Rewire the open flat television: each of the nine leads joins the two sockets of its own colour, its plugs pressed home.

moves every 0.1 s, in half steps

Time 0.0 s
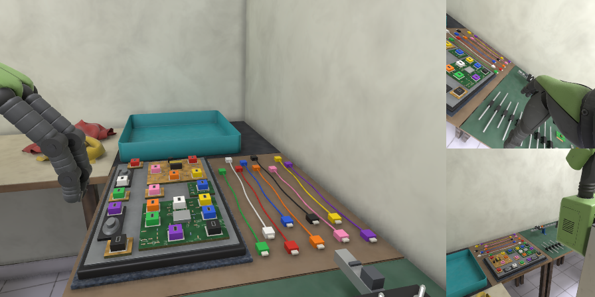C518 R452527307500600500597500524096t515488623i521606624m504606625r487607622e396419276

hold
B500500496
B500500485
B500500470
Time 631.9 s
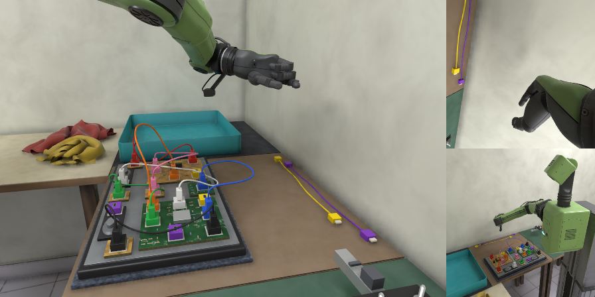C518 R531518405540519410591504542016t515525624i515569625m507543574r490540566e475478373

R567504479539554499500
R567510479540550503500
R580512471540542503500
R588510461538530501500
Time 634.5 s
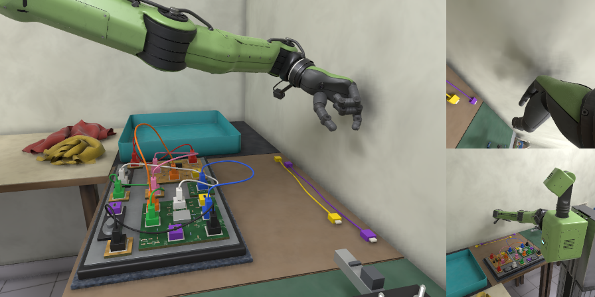C518 R558537393500559419600496498016t515525624i515569625m507543574r490540566e474498390

R500544500e500544500
R500544502e500544500
R500546502e500546500
R500546500e500546500
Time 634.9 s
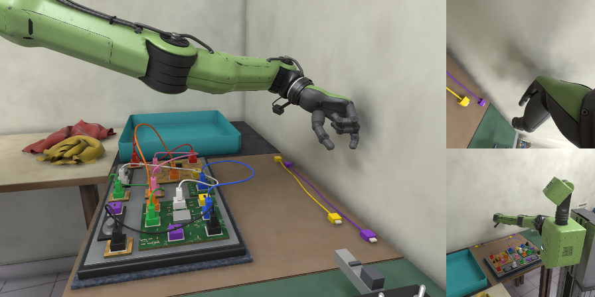C518 R558548393500559419600496498016t515525624i515569625m507543574r490540566e474508390

R500546500e500544500
R500544500e500544500
R500544500e500544500
R500542502e500544500
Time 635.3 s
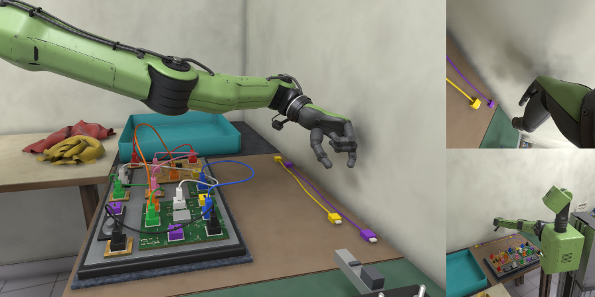C518 R558558393500559419600496498016t515525624i515569625m507543574r490540566e474518390

R500538502e500542500
R500528500e502534500
R500516500e502520500
R500504500
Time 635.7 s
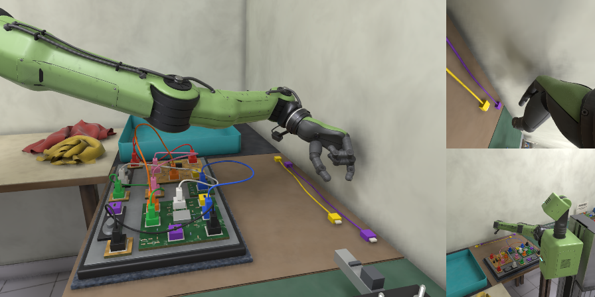C518 R558564393500559419600497497016t515525624i515569625m507543574r490540566e474525390

hold
hold
hold
R500508500
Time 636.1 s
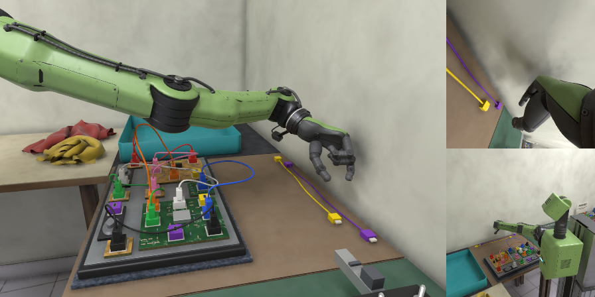C518 R558564393500559419600496497016t515525624i515569625m507543574r490540566e474525390

R498516502500498502500
R498534502499494504500
R498548500499490504500
R500546500499490504500
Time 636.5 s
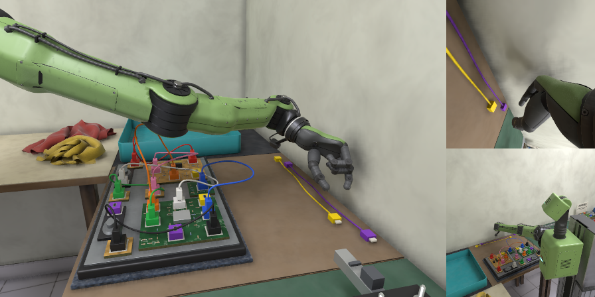C518 R558569393501559419600498501016t515525624i515569625m507543574r490540566e473528390

R500534500500492502500
R498520500
R498510502500498500500
R500504502500498500500
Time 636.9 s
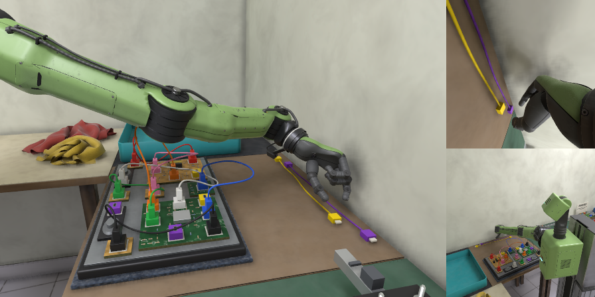C518 R558576393505559419600500505016t515525624i515569625m507543574r490540566e472530390

hold
hold
hold
R498508502498494500500t500501500i500498500
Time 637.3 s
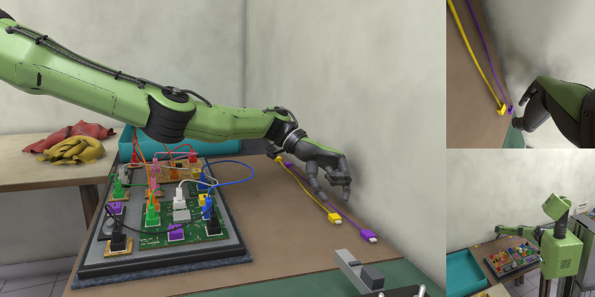C518 R558576394506558419600500506016t515525624i515569625m507543574r490540566e472530389

R495518503494490499500t500507499i501493499m500500499r500500498
R495528503494486499500t500502500i500498500m499500500r500500499
R495530503496486499500t501509498i501492498m500500498r500500498
R495528503498488500500t500498501i500502501m500500501r500500501
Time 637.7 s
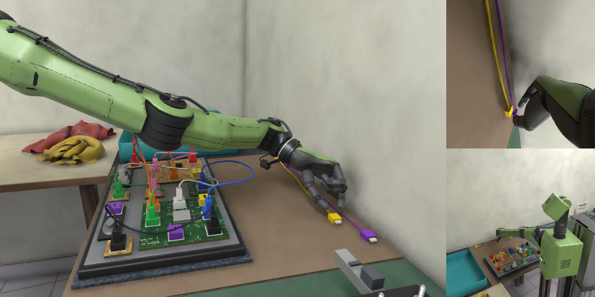C518 R558582394514555418599499516007t515531623i516563624m506543573r490540565e471532386

R498524502500492500500
R498522498502496500500i499504501
R497520495t500498500
R497514493
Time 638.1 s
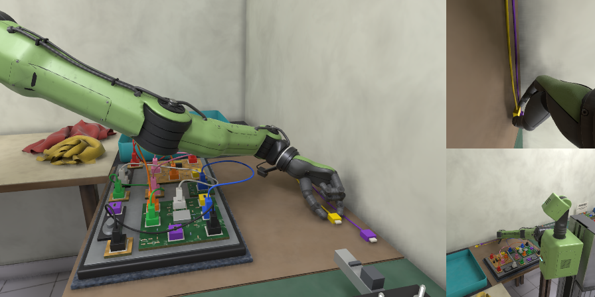C518 R557587394516556419598500519013t515527624i515567625m506543574r490540566e470534385

R499508496
R498506498
hold
hold
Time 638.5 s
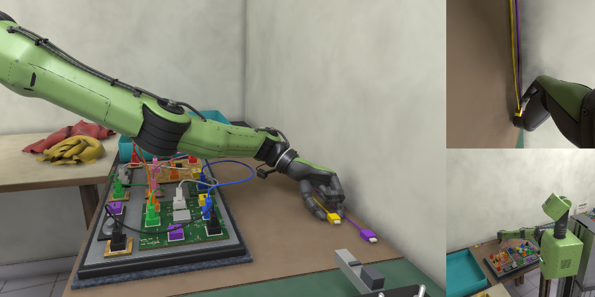C518 R557587393516556419598499519012t514528624i515567625m506543575r490540566e470535384

Rt501503500i500496500
Rt501504500i501495500
Ri501494500
Rt501504500i501493499
Rt501504500i501493499
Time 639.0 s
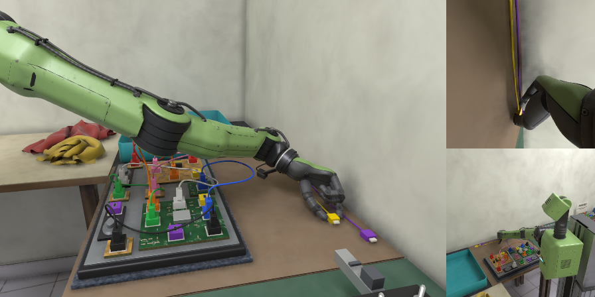C518 R557587393516556419598499519008t514531624i515564626m506543574r490540566e470535384

Rt501501500i501495499
Rt501506498i501491497m500500499r500500499
Rt502512496i503485495m500500497r500500497
Rt503518494i504480493
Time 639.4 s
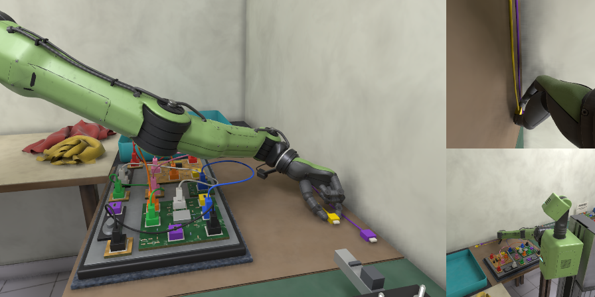C518 R557587393516556419598499519006t514532624i515563625m507543573r490540565e470535384

Rm500500497r500500497
Ri503481493m500500497r500500497
Rt502516495m500500497
Rm500500497r500500497
